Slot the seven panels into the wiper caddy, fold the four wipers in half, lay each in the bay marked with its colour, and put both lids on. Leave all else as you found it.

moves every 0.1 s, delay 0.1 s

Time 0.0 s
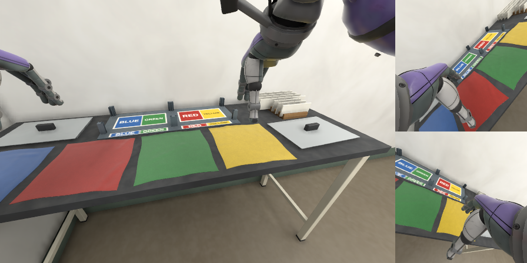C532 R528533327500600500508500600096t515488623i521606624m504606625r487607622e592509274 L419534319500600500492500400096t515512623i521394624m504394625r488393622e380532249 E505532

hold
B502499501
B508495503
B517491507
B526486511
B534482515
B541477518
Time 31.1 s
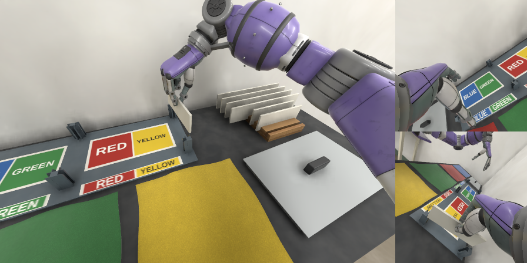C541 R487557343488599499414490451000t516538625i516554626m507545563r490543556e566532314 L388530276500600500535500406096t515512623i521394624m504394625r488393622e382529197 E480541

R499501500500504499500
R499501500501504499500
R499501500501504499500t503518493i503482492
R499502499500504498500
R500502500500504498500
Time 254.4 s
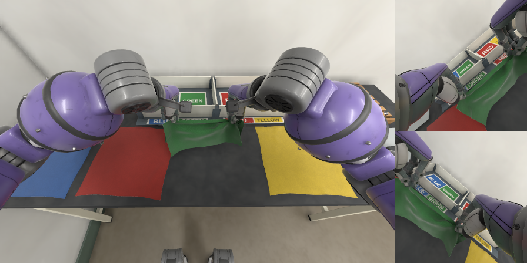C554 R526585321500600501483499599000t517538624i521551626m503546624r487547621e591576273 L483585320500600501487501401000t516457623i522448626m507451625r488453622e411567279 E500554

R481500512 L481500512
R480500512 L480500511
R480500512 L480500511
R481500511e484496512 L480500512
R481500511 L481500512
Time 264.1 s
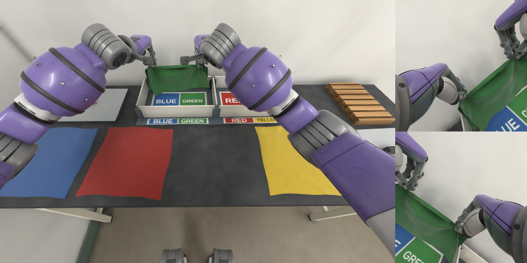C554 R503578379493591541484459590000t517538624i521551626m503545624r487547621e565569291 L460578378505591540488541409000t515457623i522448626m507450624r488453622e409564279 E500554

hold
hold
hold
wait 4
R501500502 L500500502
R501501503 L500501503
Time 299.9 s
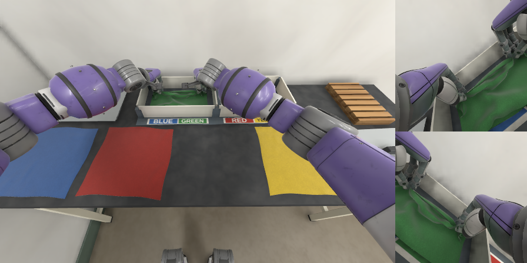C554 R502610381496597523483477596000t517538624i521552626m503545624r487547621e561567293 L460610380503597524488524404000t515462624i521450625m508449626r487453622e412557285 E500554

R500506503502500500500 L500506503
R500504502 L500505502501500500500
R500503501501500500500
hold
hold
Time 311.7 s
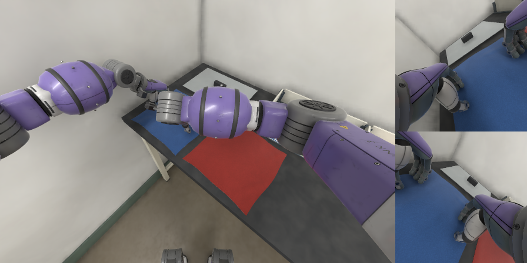C554 R496617337500600501552499586031t514524624i521569624m504570624r487567622e556563296 L464616365500600500439500421037t515479624i521427625m504427625r487427622e410554285 E500554

Rt501502500m500499500
Rr500498500
Rt501502500i500501500 Lt499498500
hold
R501504501499500500500t502510498i500496499m500498499 Lt500494500i500505500m500505500r500506500
Rt503523494i500489497m500494498
R502503502499500500500t504534487i499482494m500491497 Li500505500m500505500r500506500
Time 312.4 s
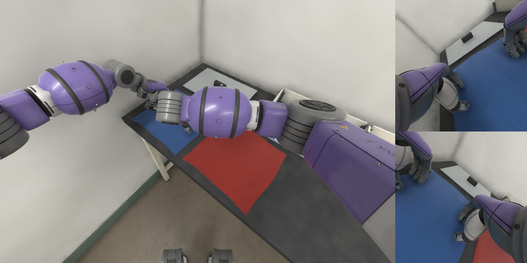C554 R496617337499600500552500586029t514524624i521568625m504568625r487564622e556563296 L464616365500600500439500421036t515479625i521428625m504428625r487428622e410554285 E500554

R501503501t504530487i499482494m500491497r500499500 L500505500t500499500i500506500m500505500r500506500
Rt502517492i499488496m500492498r500497500 Li500506500m500505500r500506500
Rt499481508i501508503m500504503 L500500501i500507499m500505500r500506500
Rt499485508i501504503m500502504r500494500 Li500503499m500505500r500506500
Rt499490506i501504503m500501503r500494500 Lm500505500r500506500
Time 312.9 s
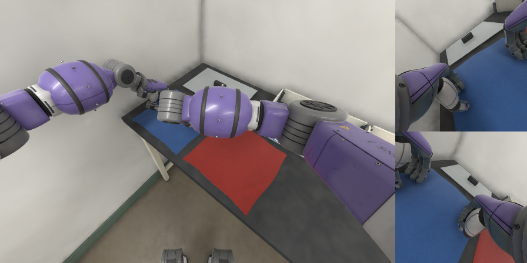C554 R497617337499600499551501586000t516547618i520557622m504558622r487562622e557563295 L464616365500600500438500421030t515480625i521434626m504437625r487438622e410554285 E500554

Rt499499502i500502502m500499502r500494500 L500501500m500505500r500506499
Rt500501501i500500501m500497501r500494500 Lm500505500r500506499
Ri500499501m500496501r500494500 Lm500505500r500506500
R500501500t500502501i500498501r500494500 L500499500i500499500m500505500r500505500
R500499499t500503501i500497501m500501500r500494500 L500497500m500505500r500505500
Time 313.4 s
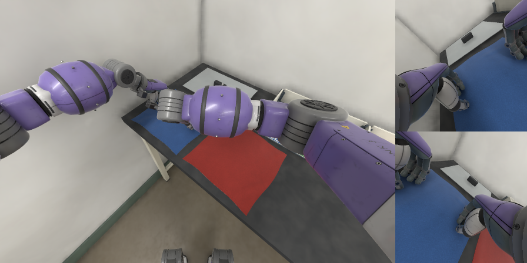C554 R497616337499600500552500586004t515539624i521558625m504557625r487553622e557563295 L464616365500600500438500421023t515478625i521435625m504445625r487448622e410554285 E500554

R500497499500500500500t500504500i500496500 L499495500m500505500
R500495500t500506500i500494500 L499494500m500505499
R500495500501500499500i500494500 L500496500t500487497i500504499m500502498r501495500
Rt500505499i500493498 Lt502472492i499513497m500505497
Rt501514495i499488496m500494499 Lt500493500i500503501m500497501r500498500
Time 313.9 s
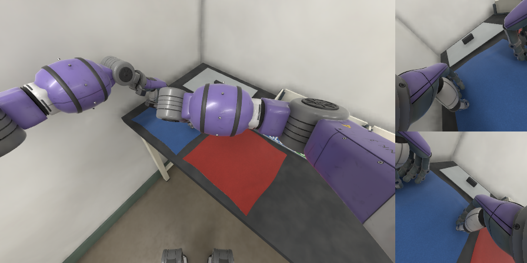C554 R497615337500600500552500586000t515543625i521554627m504558625r487547622e557562296 L464614365500600500438500421017t515475624i521435625m504452624r487452622e409553284 E500554

Rt501507497i500496498m500495499r500504500 L500500500t499501502i500501501
R500500500t506537478i498479489m501487495 Lt499505503i500500501r500501500
Rt505530485i498483492m501493497 Lt500498501i500504500
Rt505526486i498484492 Lt500496500i500504500
Rt504520489i499487493m500495497 Lt500495500i500504500
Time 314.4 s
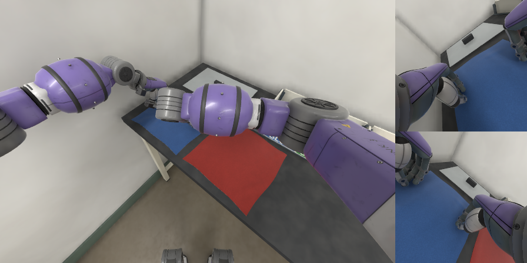C554 R497615337500600500551499586000t513547623i521550626m505553625r487551622e557562296 L464614365500600500438500421004t515464624i521442625m504449625r488449622e409553284 E500554

Rt503514493i499491496m499497499 Lt500496500i500504500
Rt502508496i498496499m499498499 Lt500503500i500498500m500493500r500492500
Rt501494501i498506503m500505501r500508501 Lt500510500i500491500m500488500r500486501
Rt500473504i500521504m500520502r499521501 Lt500515500i500485500m500483500r500482500
Rt501465503i501533502m500524501r500532500 Lt500517500i500483500m500486499r500483500
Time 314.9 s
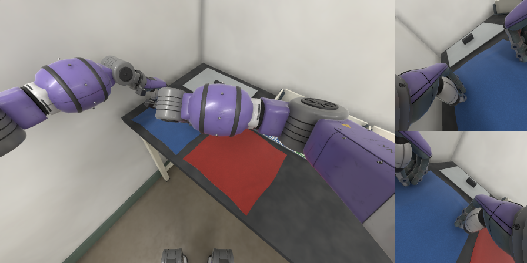C554 R497615337500600500551499586000t513551621i523548625m503556625r487553622e557562296 L464614365500600500438500421006t515464624i521442625m504443625r488442622e409553284 E500554

Rt502464502i502531501r501523499 Lt500518500i500483500m500485500r500483499
Rt500478500i499516498m500513499r501512498 Lt500516500i500485500m500483500r500485500
Ri498509498r500504499
Rt500497500 Li500495500m500493500
Ri499503499
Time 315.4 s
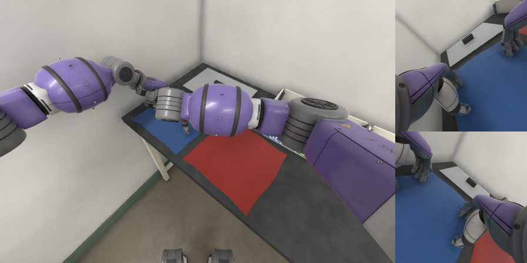C554 R497615337500600500551499586058t514510624i523581627m503583626r488583622e557562296 L464614365500600500438500421056t515488624i521418625m504418625r488417622e409553284 E500554

Rt501500500
Rt501501500i499500499m501499499
hold
Ri499500500
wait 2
L500501500
R499501500 L500502499
R499502499 L499503499
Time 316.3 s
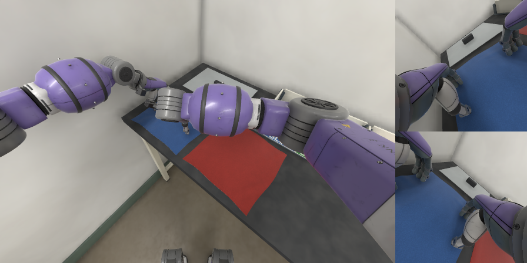C554 R497615337500600500552499586059t515510624i521584626m504584625r487584622e557562296 L464614365500600500438500421059t515490624i521416625m504416625r488416622e409553284 E500554

R499503499500501500500 L499503498
R500503499 L499503499
R500502499 L500503499
hold
hold
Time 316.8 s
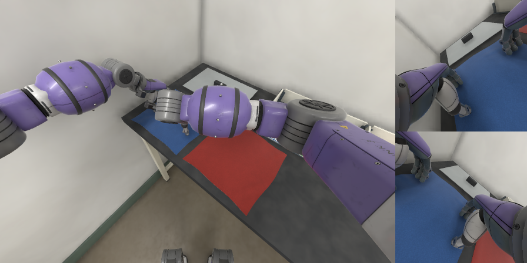C554 R496616336500600500552499585059t515510624i521584626m504584625r487584622e556563295 L463616364500600500438500421059t515490624i521416625m504416625r488416622e409554284 E500554

hold
R500501500 L500501500
R500502500 L500502500
R500504500 L500503500
R499504500 L500504500501500499500
R500505500 L500505500
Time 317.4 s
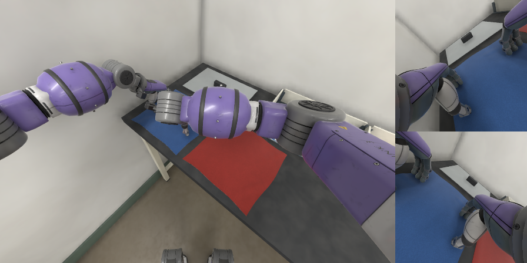C554 R496616336500600500552499585059t514510624i521584626m504583625r487584622e556563295 L464616364500600500438500421059t515490624i521416625m504416625r488416622e409554284 E500554

hold
R500504501t501499501 L499505500
Rm500501501
hold
hold
R500504500t502499500
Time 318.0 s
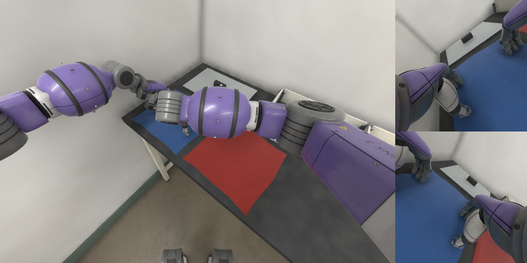C554 R496616337500600500552500585059t514510625i521584626m504583625r487584622e556564295 L464616364501600501438501421060t515491624i521416625m504416625r488416622e409554284 E500554

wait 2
Rt501504500i500495500m500495500r500494500 Lt500492500i500506500m500505500r500506500
Rt501510500i500489500m500489500r500489500 Lt500487500i500511500m500511500r500511500
Rt501512500i500488500m500488500r500488500 Lt500486500i500512500m500512500r500512500
Rt501500500i500488500m500501500r500489500 Lt500499500i500512500m500512500r500511500
Rt501514498i500493499m500497499r500497500 L500504500t500491499i500504499m500500499r500503500
Rt503530494i500486496m500493498r500499500 Lt502475496i500511498m500503499r500502500
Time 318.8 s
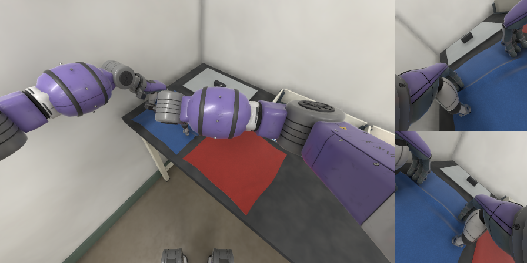C554 R496616337500600501552499585048t514512625i521572626m504578625r487570622e556564296 L464616364501600501438501421046t515489624i521427626m504430625r488430622e409554284 E500554

R500504500t504541488i499480494m500487497 Lt503460490i499518495m500506498
Rt504536488i499481494m500487497r500496500 L500504501t504459488i499519495m500509498r500502500
Ri500487496m500488498r500493500 Lt503472489i499515495m500511497r500506500
R500502500t501510496i500489497r500492500 Lt501490497i500510498m500509499r500508500
R500503500t500505499i500491499m500496501r500493500 L499503499t500497500i500508498r500508500
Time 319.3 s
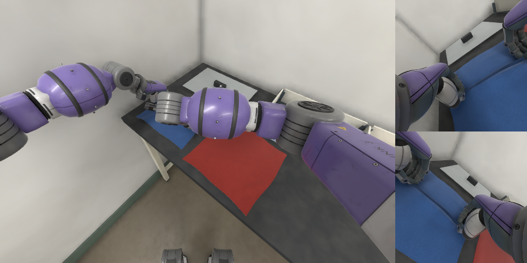C554 R496617336500600500552499585000t517545618i521558622m504561622r487565622e556564295 L464617364501600501438501421000t517453617i520442622m504439622r488434622e409555284 E500554

Rt500500501i500494499r500494500 Lt499503502i500506499m500502501r500507500
Rt499497503i500496500m500500502r500495500 L499505500t499505504i500505500m500500502r500506500
Rt499496503i500497500r500495500 Lt499508504i500503500
Rt499494503i500498501 Lt498509504i500502500r500503500
Rm500500501r500497500 Lt498509504m500500501r500503500
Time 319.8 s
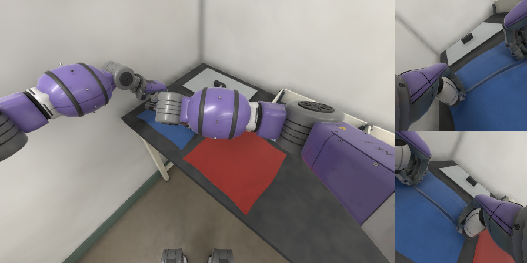C554 R496617337500600501552499585001t516541621i521556624m504559624r487556622e556564295 L464617365502600502438502421000t517455619i520444624m504442624r488444622e409555284 E500554

Rt499495502r500497500 L498506499499500501500t499509504i500500501
Rt499495502 Lt499510504
Rt499495502
Lr500501500
Rt500496501i500499500m500499500r500499500 Lt499503501i501500500m500501500
Rt501507498i500493498m500496499 L498505499t500493498i500506498m500504499
R499504499t502519491i499486494m500492497 Lt502481492i499513495m500507497
